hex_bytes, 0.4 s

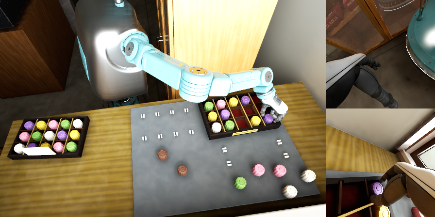R 403 768 487, -2 100 0, 80 2 -60, 23, tips 15 19 125, 15 71 126, 7 44 67. L -426 1280 1175, -31 94 -14, -85 -34 -40, 96, tips 15 12 123, 21 -106 124, 4 -106 125. Base. Camera 1642, -5 81 58, 100 6 0

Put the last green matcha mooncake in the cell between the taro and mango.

7C58076FD800800800B2E7FE7EC8008008317FF800800828800800800800800800000800800800800800800800800800800800800
